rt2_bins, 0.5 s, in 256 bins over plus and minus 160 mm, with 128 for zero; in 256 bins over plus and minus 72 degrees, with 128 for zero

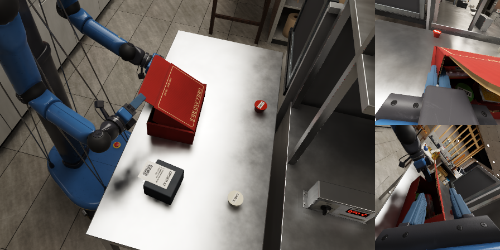R 378 -91 210, 21 97 -12, 50 0 87, 50. L 441 177 115, 94 1 -33, 1 -100 1, 7. Base. Camera 696 -755 1067, -11 58 -81, 96 26 6

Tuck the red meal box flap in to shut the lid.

0 133 148 125 128 128 130 118 128 128 128 128 128 128 255 128 128 128
